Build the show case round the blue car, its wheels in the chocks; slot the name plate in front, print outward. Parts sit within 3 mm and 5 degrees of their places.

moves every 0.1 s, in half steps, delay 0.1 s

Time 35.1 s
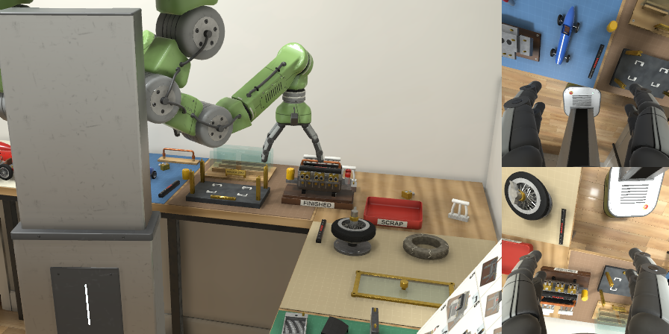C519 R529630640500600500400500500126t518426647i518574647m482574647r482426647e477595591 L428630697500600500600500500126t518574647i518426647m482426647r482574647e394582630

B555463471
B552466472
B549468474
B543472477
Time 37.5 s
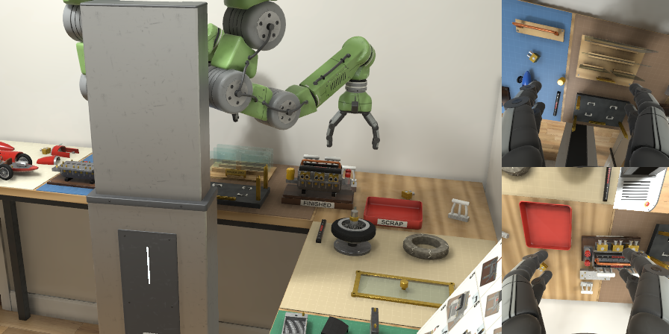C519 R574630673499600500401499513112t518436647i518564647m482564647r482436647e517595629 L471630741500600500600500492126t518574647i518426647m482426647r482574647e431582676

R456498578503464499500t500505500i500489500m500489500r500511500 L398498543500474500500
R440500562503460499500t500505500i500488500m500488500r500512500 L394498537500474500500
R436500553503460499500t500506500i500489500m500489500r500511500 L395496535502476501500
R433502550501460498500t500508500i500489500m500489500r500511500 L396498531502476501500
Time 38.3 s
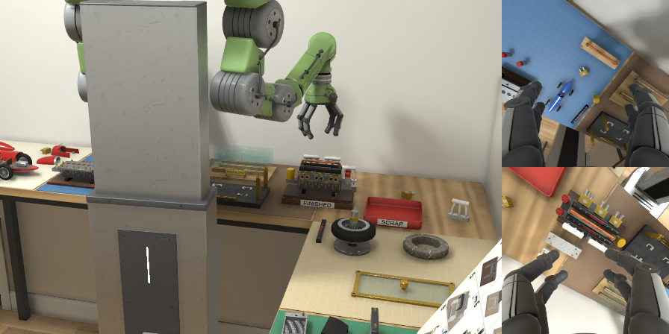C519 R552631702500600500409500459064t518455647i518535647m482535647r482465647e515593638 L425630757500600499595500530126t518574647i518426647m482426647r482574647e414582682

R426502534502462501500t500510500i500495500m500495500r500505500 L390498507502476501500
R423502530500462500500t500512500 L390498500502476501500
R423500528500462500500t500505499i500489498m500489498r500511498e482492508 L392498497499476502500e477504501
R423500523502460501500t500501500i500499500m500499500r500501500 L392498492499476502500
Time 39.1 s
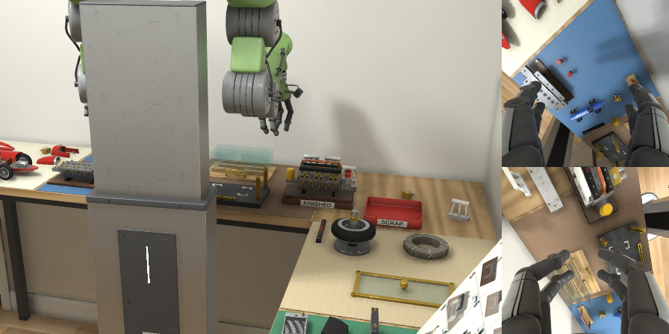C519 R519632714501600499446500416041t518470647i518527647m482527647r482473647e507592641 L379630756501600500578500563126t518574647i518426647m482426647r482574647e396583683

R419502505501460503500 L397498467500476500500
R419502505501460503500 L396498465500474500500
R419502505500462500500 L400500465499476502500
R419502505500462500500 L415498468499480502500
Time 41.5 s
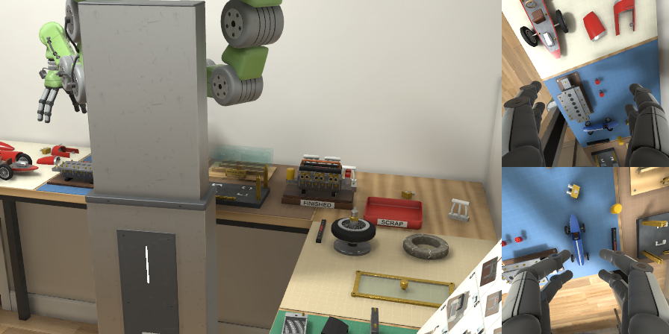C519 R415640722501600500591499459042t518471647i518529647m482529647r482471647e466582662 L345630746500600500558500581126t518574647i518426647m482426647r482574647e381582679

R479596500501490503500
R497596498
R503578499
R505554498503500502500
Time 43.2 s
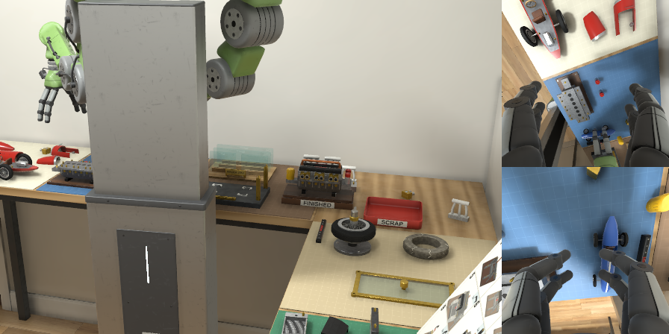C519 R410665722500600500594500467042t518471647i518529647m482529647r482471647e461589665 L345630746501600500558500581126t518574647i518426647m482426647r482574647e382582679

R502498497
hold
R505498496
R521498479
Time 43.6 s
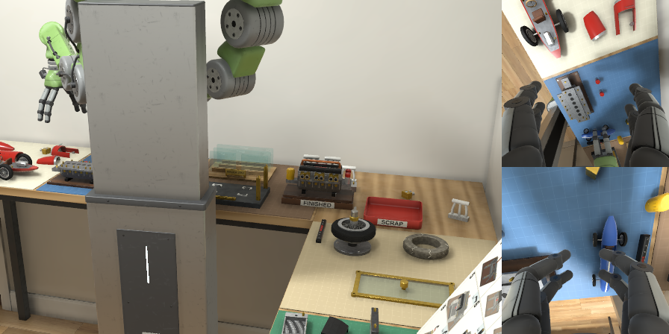C519 R410665722500600500594500467042t518471647i518529647m482529647r482471647e461589665 L346630746500600500558500581126t518574647i518426647m482426647r482574647e382582679

R537500463
R545508452
R543514456
R530530471498502499500
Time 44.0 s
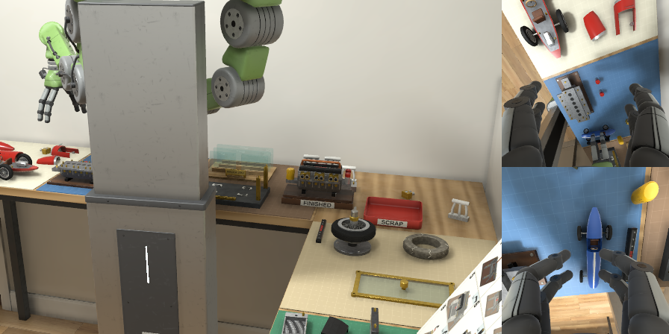C519 R417666715500600501594500467042t518471647i518529647m482529647r482471647e468595658 L346630746501600500558500581126t518574647i518426647m482426647r482574647e382582679

R513542489
R501542498
R498534499
R501520498
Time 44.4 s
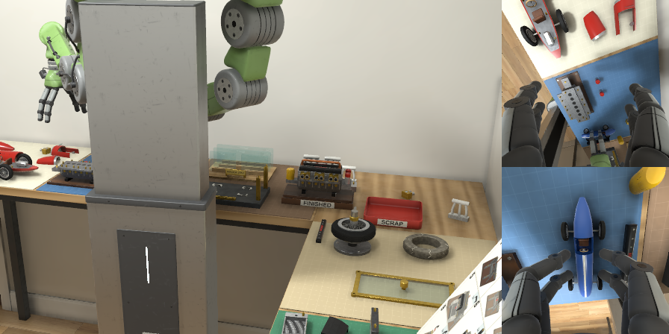C519 R420673713500600500594500466042t518471647i518529647m482529647r482471647e470599655 L346630746500600500558500581126t518574647i518426647m482426647r482574647e381582679

hold
hold
hold
Rt500503500i500497500m500497500r500503500
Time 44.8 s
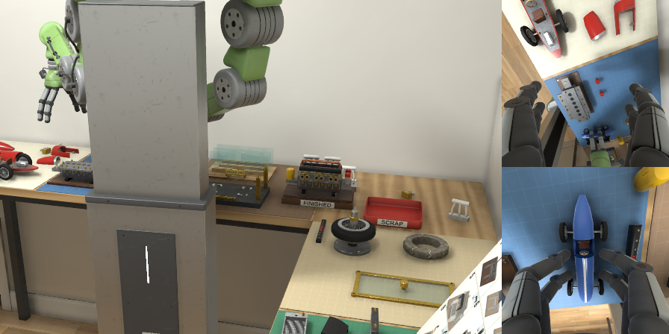C519 R420676713500600500594500466042t518471647i518529647m482529647r482471647e470600656 L346630746500600500558500581126t518574647i518426647m482426647r482574647e382582679

Rt500505500i500495500m500495500r500505500
Rt500505500i500495500m500495500r500505500
R502498497t500505500i500495500m500495500r500505500
Rt500505500i500495500m500495500r500505500
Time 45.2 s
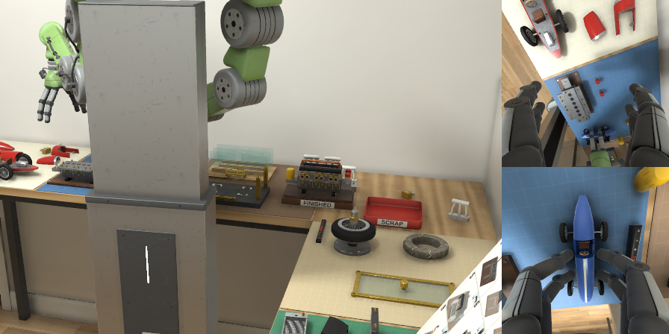C519 R420676713500600500594500466034t518475647i518525647m482525647r482475647e470600656 L345630746501600500558500581126t518574647i518426647m482426647r482574647e382582679

Rt500505500i500495500m500495500r500505500
Rt500499500i500495500m500495500r500505500
Rt500501499i500498499m500498499r500502499
Rt500510496i500486495m500487495r500513495
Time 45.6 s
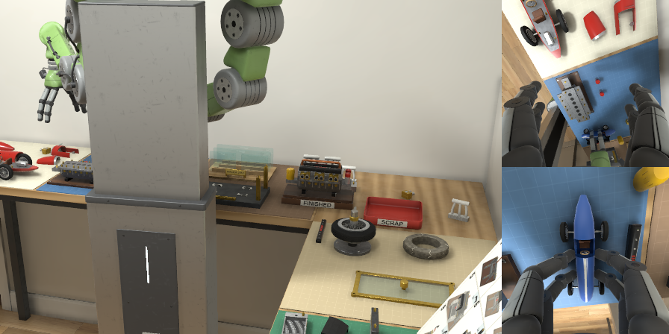C519 R420676713500600500594500466027t518478647i518521647m482521647r482479647e470600655 L346630746500600500558500581126t518574647i518426647m482426647r482574647e382582679

Rt500519493i500475489m500475489r500526489
R501494498t500524490i500468484m500468484r500533484
R501478498
R501454498t500522491r500531485
R501426498
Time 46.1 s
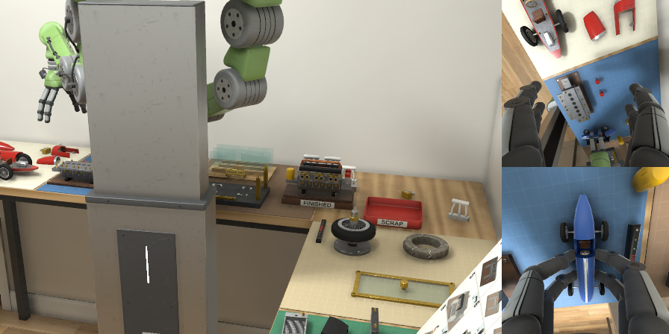C519 R420675713500600500594499466022t518481646i518519646m482519646r482481646e470600655 L345630746501600500558500581126t518574647i518426647m482426647r482574647e382582679

R502404497
R502390497
R506388497500502500500
R522398494498512499500
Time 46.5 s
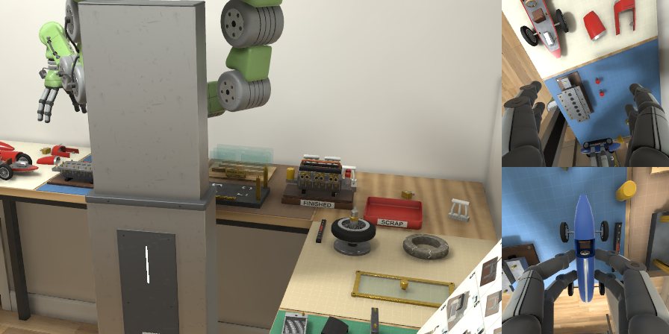C519 R420659712500600500594500466022t518481646i518519646m482519646r482481646e471595654 L346630746501600500558500581126t518574647i518426647m482426647r482574647e382582679

R540412490498524499500
R552438485498534499500
R558464482500538500500
R563482482499538497500
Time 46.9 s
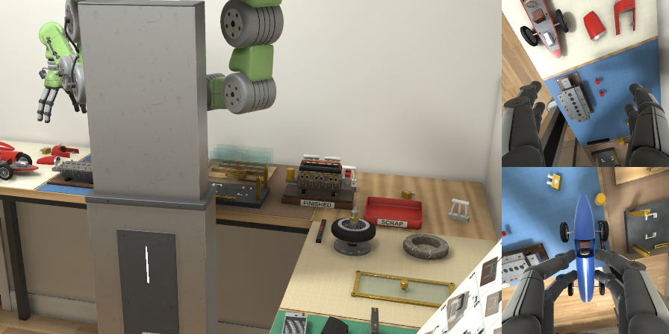C519 R426639711499600500588501452022t518481646i518519646m482519646r482481646e475590652 L345630746501600500558500581126t518574647i518426647m482426647r482574647e382582679

R563492482499540497500
R563498482498540499500
R561500481500540500500
R563498482500538500500
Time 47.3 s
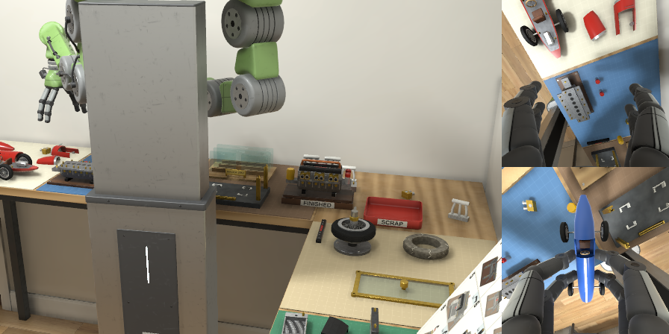C519 R439636708500600500571500429022t518481646i518519646m482519646r482481646e483593646 L346630746501600500558500581126t518574647i518426647m482426647r482574647e382582679

R563500482498538499500
R561500481498540499500
R560500483499540497500
R562498484499538497500
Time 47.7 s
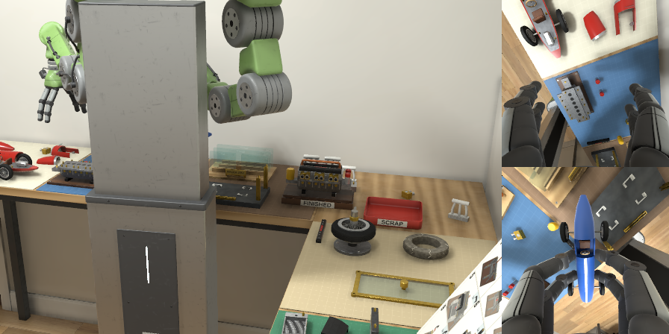C519 R452636704499600500548500412022t518481646i518519646m482519646r482481646e490595640 L346630746501600500558500581126t518574647i518426647m482426647r482574647e381582679

R563498482500538500500
R561498481500538500500
R560500483498538499500
R560500483499538497500
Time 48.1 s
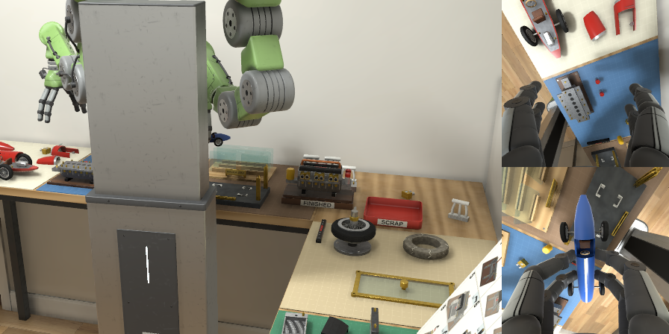C519 R463636702499600500525501403022t518481646i518519646m482519646r482481646e496597634 L346630746501600500558500581126t518574647i518426647m482426647r482574647e381582679

R560500483501540498500
R560506483500538500500
R560520483498536499500e516508472 Le499502502
R550552484498530499500 Le502492501
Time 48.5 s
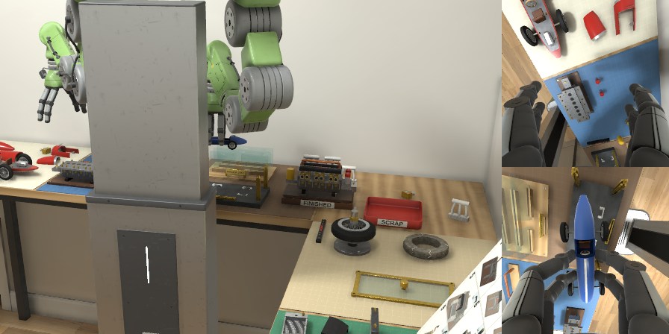C519 R477637698499600500494500400022t518481646i518519646m482519646r482481646e500599628 L346630746501600500558500581126t518574647i518426647m482426647r482574647e381582679

R536580488501524498500
R520596493501514498500
R508592498
R501572498
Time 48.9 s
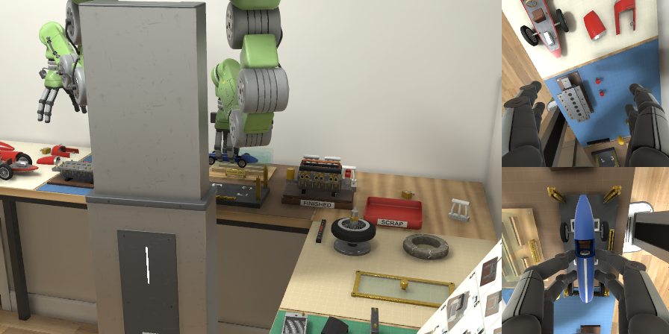C519 R485652696500600500476500403022t518481646i518519646m482519646r482481646e502607623 L346630746500600500558500581126t518574647i518426647m482426647r482574647e381581679

R499546497
R500528496
R502518497
R501510498
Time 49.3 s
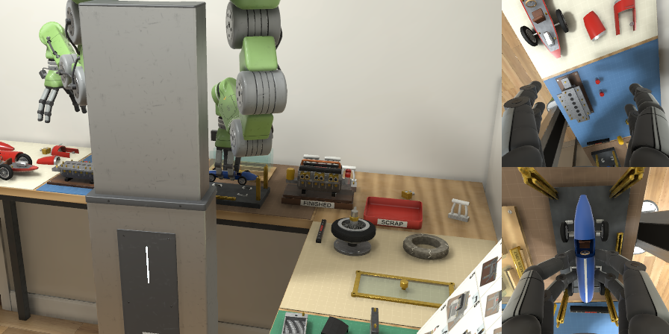C519 R485664696500600500476500403022t518481646i518519646m482519646r482481646e502612622 L346630746500600500558500581126t518574647i518426647m482426647r482574647e382581679

R501502498
hold
hold
hold
hold
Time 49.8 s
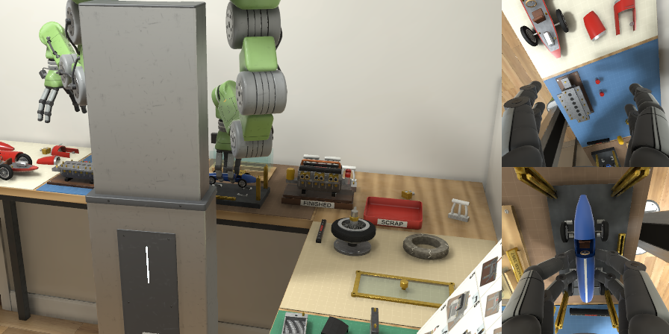C519 R485665696500600500476500403022t518481646i518519646m482519646r482481646e502613622 L346630746500600500558500581126t518574647i518426647m482426647r482574647e382581679

hold
R501510498
R502520497
R502522497
R501516498
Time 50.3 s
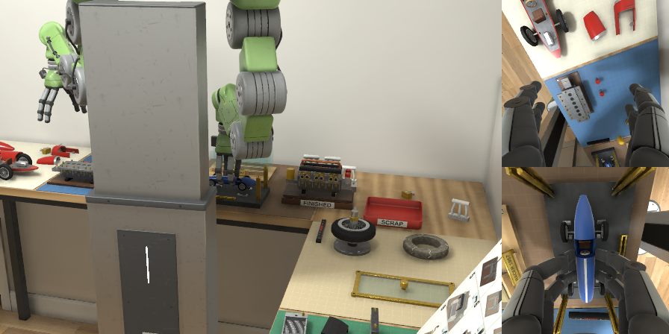C519 R485668696500600500476500403022t518481646i518519646m482519646r482481646e502613621 L346630746500600500558500581126t518574647i518426647m482426647r482574647e382581679

R501514498
R501514498t500517493i500475489m500476490r500523490
R502510497t500506498i500491497m500491497r500508497
Rt500499500i500501500m500501500r500499500
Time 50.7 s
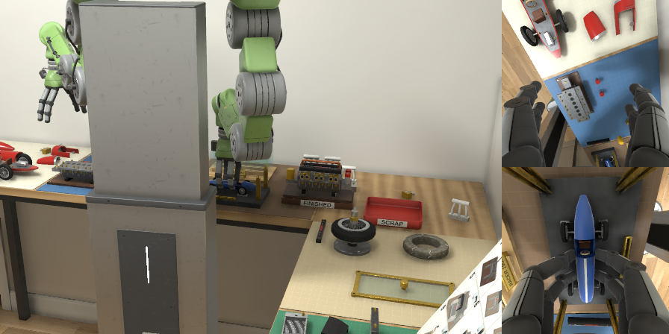C519 R485672696500600500476500403023t518481646i518520646m482519646r482481646e502615621 L346630746500600500558500581126t518574647i518426647m482426647r482574647e382581679

Rt500499500i500501500m500501500r500499500
Rt500499500i500502500m500502500r500499500
Rt500498500i500502500m500502500r500498500
Rt500494500i500505500m500505500r500494500
Rt500492500i500507500m500507500r500493500
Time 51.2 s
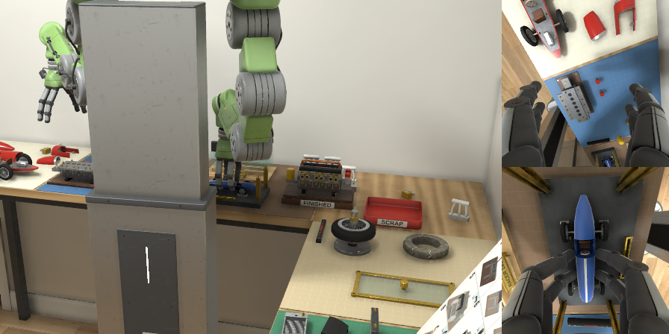C519 R485672696500600500476500403029t518478646i518523646m482523646r482478646e503615621 L346630746500600500558500581126t518574647i518426647m482426647r482574647e382581679

Rt500495500
Ri500503500
hold
Rr500499500
hold
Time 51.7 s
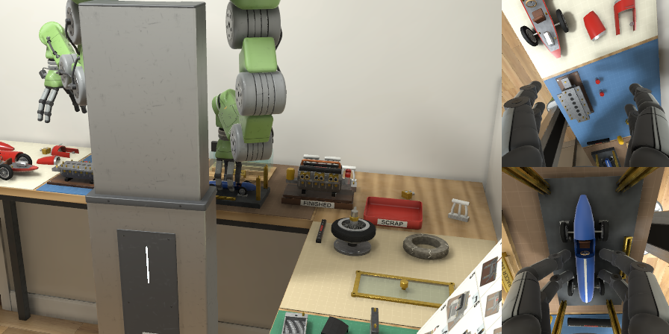C519 R485672696500600500476500403041t518471646i518529647m482529646r482471646e503615621 L346630746500600500558500581126t518574647i518426647m482426647r482574647e382581679

hold
R501474498e499486502 Le499502502
R501448498
R501422498
R503410502t500502500i500497500m500498500r500503500
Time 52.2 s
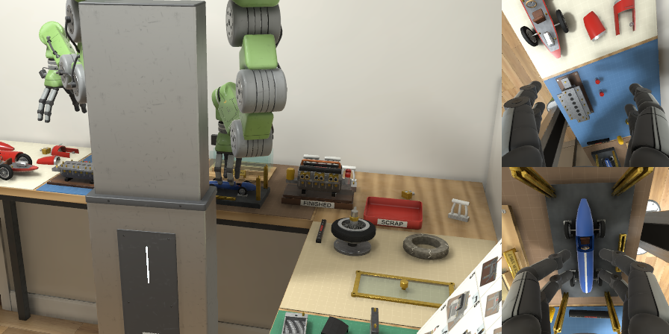C519 R485665696500600500476500403041t518471646i518529647m482529646r482471646e502612621 L346630746500600500558500581126t518574647i518426647m482426647r482574647e381581679

R512412523t500508500i500492500m500492500r500508500
R524430548t500511500i500489500m500488500r500512500
R537458573t500502499i500496499m500496499r500504499
R543486586t500509497i500485495m500486495r500515495
